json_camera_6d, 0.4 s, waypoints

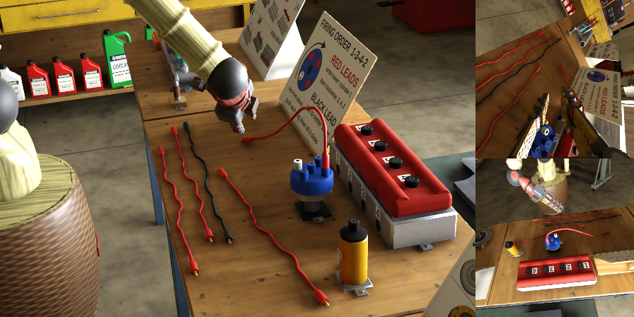R 10 -86 1712, 12 24 96, 36 -92 19, 27. Camera 951, -6 -88 -47
{"arm": {"position": [0.010, -0.086, 1.712], "rotation": [-0.927, -0.321, 0.192, 0.356, -0.916, 0.186], "gripper": 0.027}}

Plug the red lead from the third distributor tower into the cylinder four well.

{"arm": {"position": [0.001, -0.109, 1.779], "rotation": [-0.990, 0.112, -0.089, -0.140, -0.891, 0.432], "gripper": 0.027}}
